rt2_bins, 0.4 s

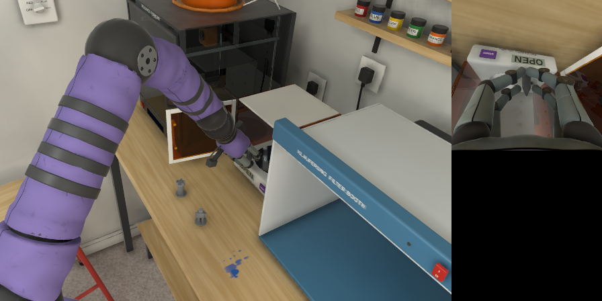R 683 -196 95, 49 -29 -82, 50 86 0, 0, tips 18 -8 143, 18 7 142, -18 17 146, -18 -18 146. Camera -126 -309 742, 78 16 -61, 24 -97 5

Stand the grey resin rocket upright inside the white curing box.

0 150 89 122 128 128 107 255 128 128 128 128 128 128 128 128 128 128 128 128
